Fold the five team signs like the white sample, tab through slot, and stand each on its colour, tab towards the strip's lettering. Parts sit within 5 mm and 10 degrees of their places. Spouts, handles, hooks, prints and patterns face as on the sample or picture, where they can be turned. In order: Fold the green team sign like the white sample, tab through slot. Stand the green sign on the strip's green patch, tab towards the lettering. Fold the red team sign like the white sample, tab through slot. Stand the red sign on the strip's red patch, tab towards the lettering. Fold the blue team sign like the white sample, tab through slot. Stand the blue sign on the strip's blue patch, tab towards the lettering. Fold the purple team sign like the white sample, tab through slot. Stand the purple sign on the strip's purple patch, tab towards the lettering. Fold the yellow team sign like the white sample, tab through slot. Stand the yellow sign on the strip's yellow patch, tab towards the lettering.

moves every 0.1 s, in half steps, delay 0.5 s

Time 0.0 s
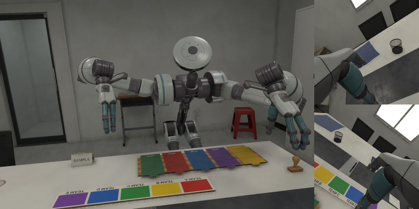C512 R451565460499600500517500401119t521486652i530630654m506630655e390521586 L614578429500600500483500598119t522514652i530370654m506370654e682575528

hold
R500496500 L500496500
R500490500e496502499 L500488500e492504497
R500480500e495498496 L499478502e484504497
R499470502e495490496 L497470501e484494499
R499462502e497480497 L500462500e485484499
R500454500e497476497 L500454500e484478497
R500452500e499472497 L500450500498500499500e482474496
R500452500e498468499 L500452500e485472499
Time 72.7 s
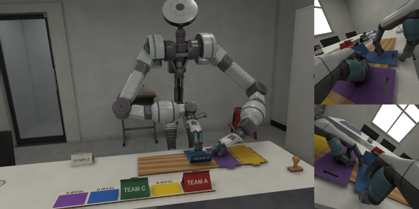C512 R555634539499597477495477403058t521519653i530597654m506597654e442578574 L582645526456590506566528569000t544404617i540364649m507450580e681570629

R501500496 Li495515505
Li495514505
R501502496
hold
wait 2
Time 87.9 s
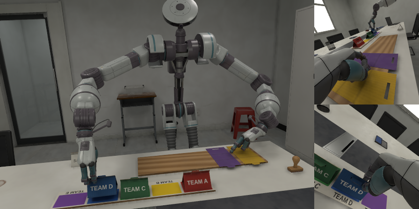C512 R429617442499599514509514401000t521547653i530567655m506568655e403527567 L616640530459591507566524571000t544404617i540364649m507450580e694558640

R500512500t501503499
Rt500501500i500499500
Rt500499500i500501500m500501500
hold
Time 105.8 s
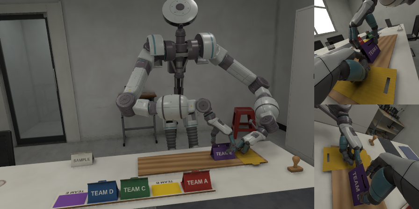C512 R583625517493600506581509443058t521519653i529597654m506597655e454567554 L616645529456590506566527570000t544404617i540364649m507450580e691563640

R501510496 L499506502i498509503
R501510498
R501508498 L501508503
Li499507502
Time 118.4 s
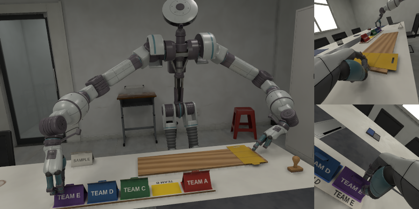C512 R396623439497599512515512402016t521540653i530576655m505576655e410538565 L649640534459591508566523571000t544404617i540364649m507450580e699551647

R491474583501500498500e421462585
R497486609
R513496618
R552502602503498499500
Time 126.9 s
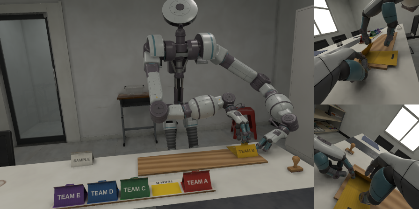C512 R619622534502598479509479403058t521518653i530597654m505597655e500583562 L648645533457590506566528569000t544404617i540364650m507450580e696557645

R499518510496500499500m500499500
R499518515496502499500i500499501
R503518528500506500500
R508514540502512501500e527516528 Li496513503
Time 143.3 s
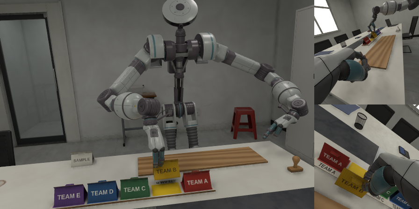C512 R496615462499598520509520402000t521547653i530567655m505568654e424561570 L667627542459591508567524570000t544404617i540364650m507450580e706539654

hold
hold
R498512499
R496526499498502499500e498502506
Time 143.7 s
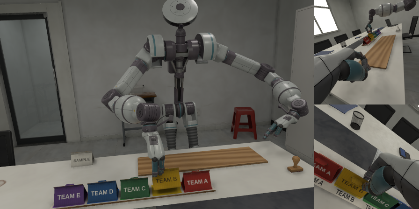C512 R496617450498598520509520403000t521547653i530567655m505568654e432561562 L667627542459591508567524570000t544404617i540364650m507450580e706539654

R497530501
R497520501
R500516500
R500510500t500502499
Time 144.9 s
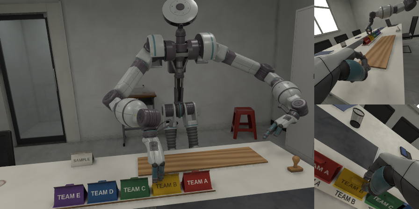C512 R495623450498598519508519402001t521546654i530566655m505568654e434562563 L667627542459591508567524570000t544404617i540364650m507450580e706539654

Rt500497500i500505500
Rt500500499
Rt500501500i500498500m500499500
Rt500501500
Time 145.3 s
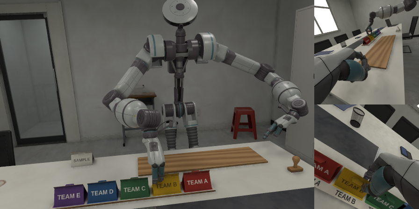C512 R495624450498598519508519402007t521543654i530570655m505571654e434563563 L667627542459591508567524570000t544404617i540364650m507450580e706539654

hold
hold
R501494498t500499500i500501500m500502500
R500486494t500495500i500505500m500505500
R501474490t500492500i500508500m500508500
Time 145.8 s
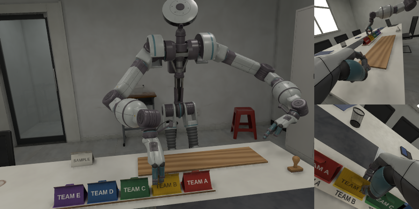C512 R495624450498598519508519402016t521540653i530576655m505576655e434563563 L667627542459591508567524570000t544404617i540364650m507450580e706539654

R501468490t500489500i500511500m500510500
R501460496t500489500i500511500m500511500
R499450504t500488500i500511500m500511500
R497436520t500489500i500511500m500511500
R496426539t500488500i500511500m500511500
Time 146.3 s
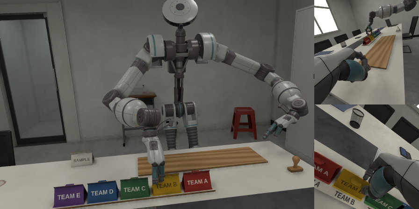C512 R495622449498598519508519402021t521537653i530579655m505579655e434562562 L667627542459591508567524570000t544404617i540364650m507450580e706539654

R492430567t500491500i500509500m500509500
R489442589e436480540
R489458604
R487468608
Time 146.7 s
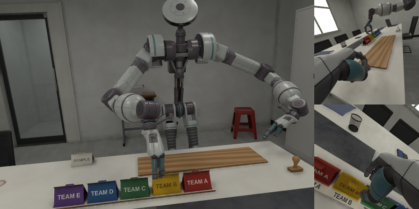C512 R495612449498598519508519402048t521524653i530592655m505592655e433560561 L667627542459591508567524570000t544404617i540364650m507450580e706539654

R488476599
R490482585
R494486563
R496490543504500499500
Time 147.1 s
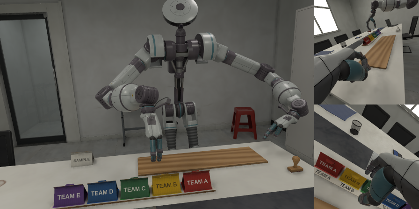C512 R494599463498598518508518402068t521514653i530603655m505603655e422556566 L667627542459591508567524570000t544404617i540364650m507450580e706539654

R497496522
hold
hold
hold
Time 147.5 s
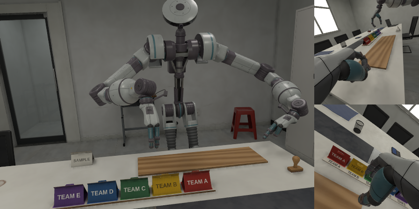C512 R492593483498598517508518402069t521513653i530603655m505603655e410553578 L667627542459591508567524570000t544404617i540364650m507450580e706539654

hold
hold
hold
hold
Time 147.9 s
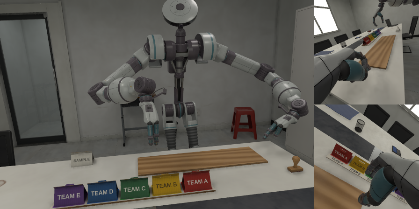C512 R491593487498598519508519402069t521513653i530603655m505603655e407551581 L667627542459591508567524570000t544404617i540364650m507450580e706539654

hold
hold
hold
hold
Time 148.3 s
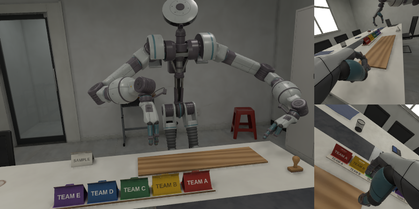C512 R491592487498598519508519402069t521513653i530603655m505603655e407551580 L667627542459591508567524570000t544404617i540364650m507450580e706539654

hold
hold
hold
hold
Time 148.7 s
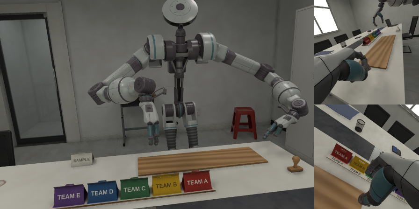C512 R491593487498598519508519402069t521513653i530603655m505603655e407551580 L667627542459591508567524570000t544404617i540364650m507450580e706539654

done
